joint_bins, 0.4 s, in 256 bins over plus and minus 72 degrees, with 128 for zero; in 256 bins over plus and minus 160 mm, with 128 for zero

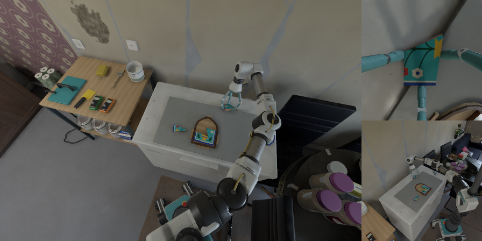R joints 86 69 -74 43 -93 108 17, 494 -625 25, -21 20 -96, -71 64 29, 65, tips 0 -38 200, 34 20 199, -35 20 200. Torso joints 271. Base. Camera 126 -43 932, 42 -22 -88, -47 -88 0

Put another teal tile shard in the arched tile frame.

128 128 128 128 128 128 128 69 128 131 127 125 126 127 131 126 127 128 128 128 128
